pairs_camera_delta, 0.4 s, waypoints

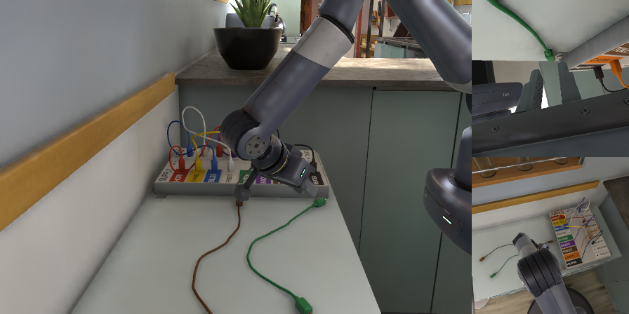R 140 65 936, 56 46 69, -69 -21 69, 23. Base. Camera 383, 0 -96 -29

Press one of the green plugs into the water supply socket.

position x=+12 y=+0 z=+12
